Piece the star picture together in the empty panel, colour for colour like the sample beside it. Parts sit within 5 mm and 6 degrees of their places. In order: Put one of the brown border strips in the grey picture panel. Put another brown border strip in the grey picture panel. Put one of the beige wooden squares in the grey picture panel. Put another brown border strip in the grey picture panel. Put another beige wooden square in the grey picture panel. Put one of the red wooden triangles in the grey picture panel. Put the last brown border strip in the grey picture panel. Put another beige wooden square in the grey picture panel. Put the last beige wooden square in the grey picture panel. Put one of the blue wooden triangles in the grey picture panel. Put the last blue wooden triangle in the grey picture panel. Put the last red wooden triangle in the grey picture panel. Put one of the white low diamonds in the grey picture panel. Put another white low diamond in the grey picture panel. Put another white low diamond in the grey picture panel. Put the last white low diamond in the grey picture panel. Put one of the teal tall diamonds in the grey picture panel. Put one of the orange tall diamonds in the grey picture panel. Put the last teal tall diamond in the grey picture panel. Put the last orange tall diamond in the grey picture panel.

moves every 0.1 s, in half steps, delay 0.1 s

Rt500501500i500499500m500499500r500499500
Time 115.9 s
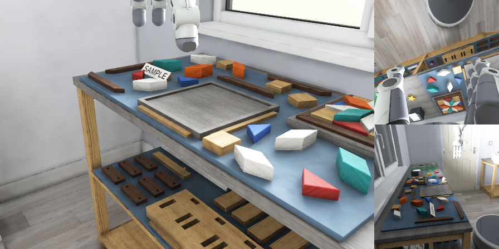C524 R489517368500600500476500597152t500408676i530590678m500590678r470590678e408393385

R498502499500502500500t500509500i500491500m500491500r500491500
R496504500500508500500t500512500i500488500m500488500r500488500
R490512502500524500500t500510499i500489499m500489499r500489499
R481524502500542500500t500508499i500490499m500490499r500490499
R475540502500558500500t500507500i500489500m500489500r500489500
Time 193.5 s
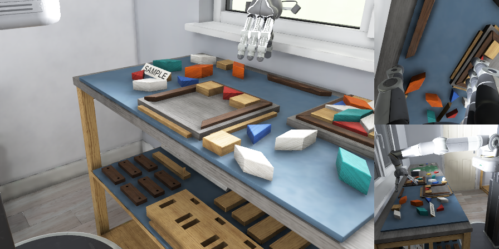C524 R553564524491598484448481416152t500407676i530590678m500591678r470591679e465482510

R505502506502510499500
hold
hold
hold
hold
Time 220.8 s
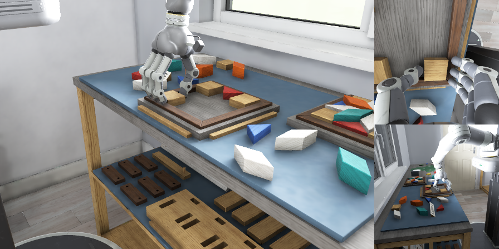C524 R483579475489599490421485440066t500455676i530543678m500544678r470543678e421464533

hold
R500494500
R500486500
R500474500
R499466498
R499472498
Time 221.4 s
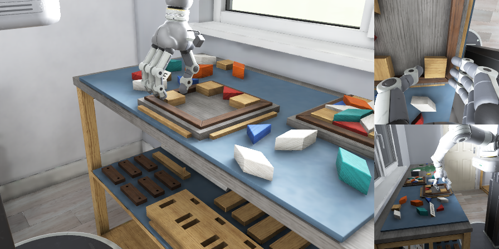C524 R483575475489599490421485440066t500455676i530543678m500544678r470543678e420462533

R499482498
hold
R501498502
hold
hold
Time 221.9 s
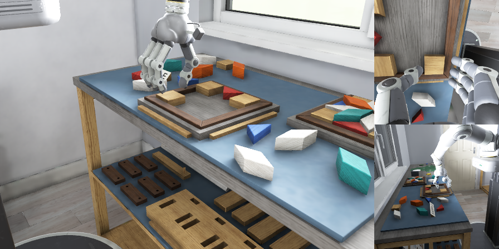C524 R483572475489599490421485440066t500454676i530543678m500544678r470543678e420458532

R499492498t500496500i500504500m500504500r500504500
R500482503t500487500i500513500m500512500r500512500
R507472518t500480500i500520500m500520500r500520500
R517468536t500476500i500525500m500525500r500524500e484490500
R527472563t500474500i500525500m500524500r500521500e481496503
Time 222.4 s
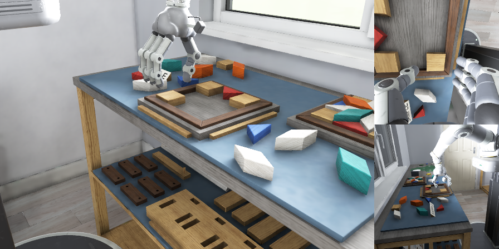C524 R484567477489599490421485440095t500441676i530559679m500559679r470559678e418456532

R539476590501502502500t500471499i500526499m500526499r500524500e485504504
R546480605t500479500i500514500m500515500r500515501
R548484606498502501500i500509500m500508500
R547486609t500496500i500504500m500504500r500506500
R547488609501502502500t500498499r500505499
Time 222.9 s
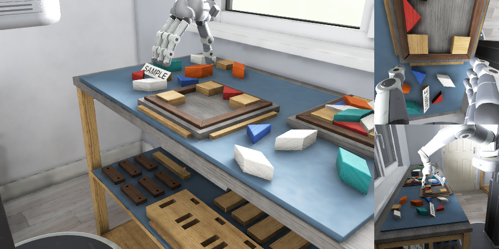C524 R496561503487599489421483442152t500409676i530589679m500588679r470586679e415457533

R547490609503502500500
R547494609
R547498609503502500500
R547502609t500499500
R548506606502502499500e549544493
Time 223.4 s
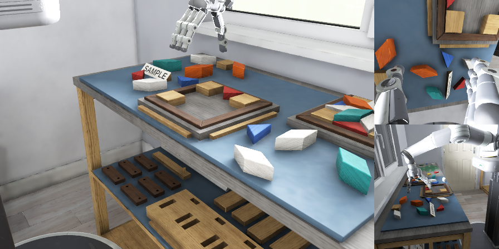C524 R508559533486598489420483443152t500408676i530590678m500591678r470590678e422463533

R546506605502502499500e558548488
R540508594e560546484
R537510581503502500500e560538475
R532512570e564534470
R529510559e561534467
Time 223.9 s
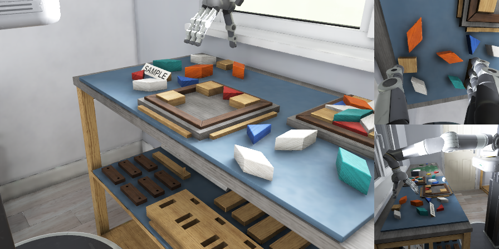C524 R519561559486598488419482445152t500407676i530590678m500591678r470590678e438475528

R522508544
R512506524
R505504509
hold
R501500502
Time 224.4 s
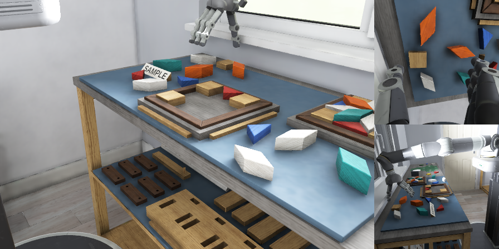C524 R523563568486598489419482445152t500407676i530590678m500591678r470590678e450482522

hold
hold
hold
hold
R500506500
R502514499
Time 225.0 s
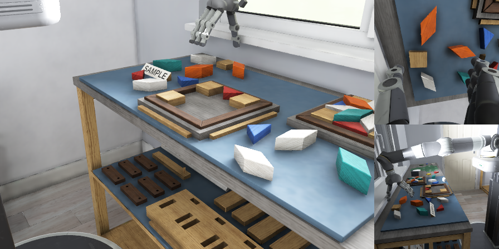C524 R523563568486598490419483445152t500407676i530590678m500591678r470590678e450482522

R502528499
R502540499501502502500
R502546499
R502544499
R500536500
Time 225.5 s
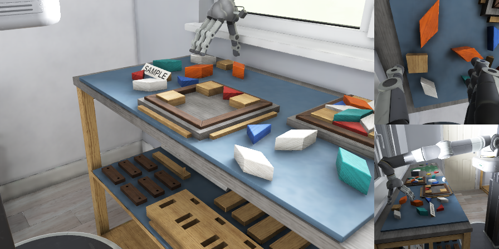C524 R523573567485598490418482445152t500407676i530590678m500591678r470590678e453487520

R498528501
R500516500
hold
R499502498
R495500497
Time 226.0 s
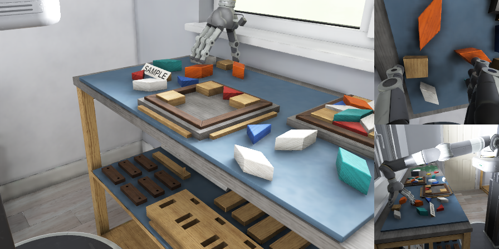C524 R523578567485598491418482445152t500407676i530590678m500591678r470590678e453490519

R488500492
R483498489
R481498487
R480498485
R480500485
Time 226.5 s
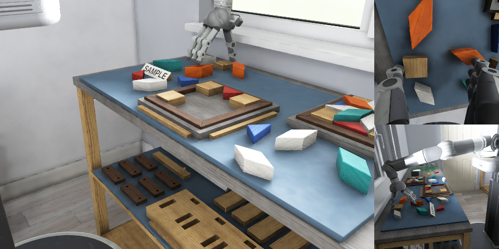C524 R519578565485598491418483445152t500407676i530590678m500591678r470590678e446487524

R480500488
R485500492
R492500494
R497498497
R500496500
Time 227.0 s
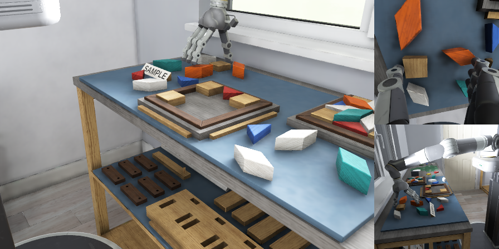C524 R516578562485598491418483445152t500407676i530590678m500591678r470590678e440484528

hold
hold
hold
R500494500
R500488500
R500484500
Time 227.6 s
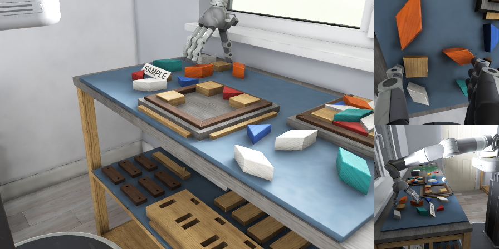C524 R516576562485598491418482445152t500407676i530590678m500591678r470590678e440483528

R500486500
R501490502e494502502
hold
hold
R500500500500500500500
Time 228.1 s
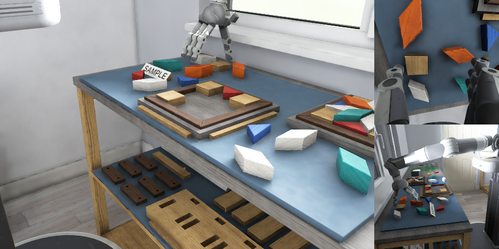C524 R516574563485598491418483445152t500407676i530590678m500591678r470590678e439483528

R500498497t500505500i500496500m500496500r500496500
R502488499t500512500i500488500m500488500r500488500
R500476500t500512500r500488500
R501464502t500510499i500490499m500490499r500489499
R503460503t500508499i500490499m500490499r500489499
R507470505500500497500t500506500i500489500m500489500r500489500
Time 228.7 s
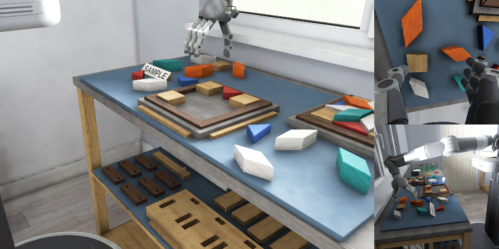C524 R516569563485598491418483445134t500420676i530577679m500577678r470576678e438480529

R509486505502500496500t500506500i500489500m500488500r500488500
R509494505t500507500i500488500m500488500r500487500
R511494507503500497500t500508500i500489500m500488500r500488500
R511496507t500509500i500488500m500488500r500488500
R511496507502500496500t500509500i500488500m500488500r500488500
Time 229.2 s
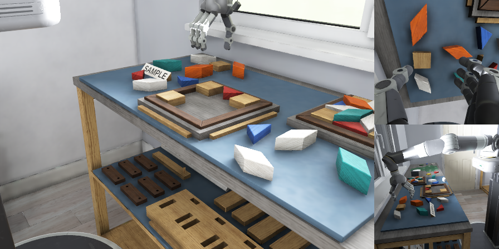C524 R519565564488599492418486445103t500431676i530558678m500557678r470556678e439478528

R511498507502500496500t500510500i500489500m500489500r500495500
R509500508503500497500t500511500i500495500m500495500r500495500
R511500507503500497500t500511500i500496500m500496500
R512502508502500496500t500510500m500498500r500497500
R512504508502500496500t500504500i500499500m500499500r500499500
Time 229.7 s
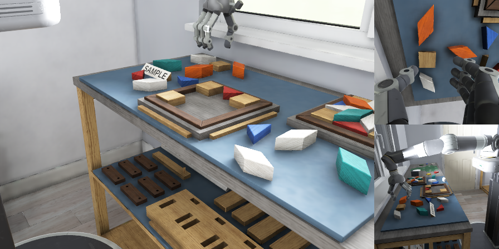C524 R521564566491599494418489445079t500444676i530547678m500546678r470546678e440478528

R511504507i500497500m500497500r500497500
R511506507503500497500t500503500i500499500m500499500r500499500
R511506507t500505500
R509506508502500496500m500501500
R511508507502500496500t500503499i500498500m500499500r500498500
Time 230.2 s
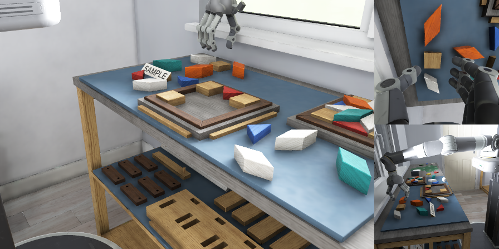C524 R524566568493600496417492444070t500450676i530544678m500544678r470544678e443480526

R507508505503500497500i500501500m500501500r500501500
R505506503i500501500r500501500
R504504502502500499500i500501500r500501500
R503502500
hold
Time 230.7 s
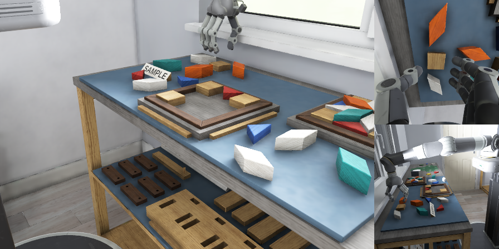C524 R526568570495600497417495444068t500453675i530544678m500544678r470545678e444481526

hold
hold
R499506498
R499514498
R496530498500502500500
R497542497
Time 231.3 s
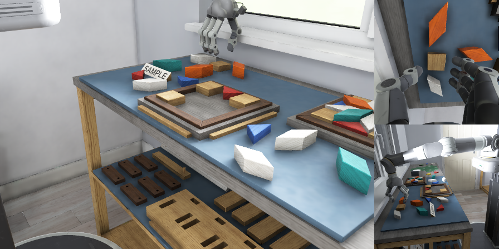C524 R526570570495600497417495444068t500453675i530544678m500545678r470545678e444482526

R497546497
R499542498
R500536500
R500526500
R500516500
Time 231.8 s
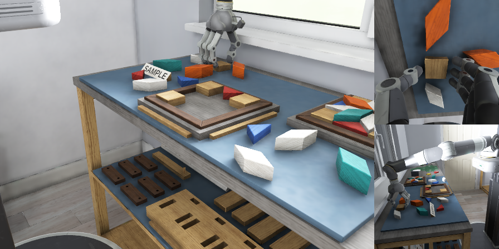C524 R526581569495600497417495445068t500453675i530544678m500545678r470545678e445488525

hold
R500502500
hold
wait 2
Rt500505500i500495500m500495500r500495500
hold
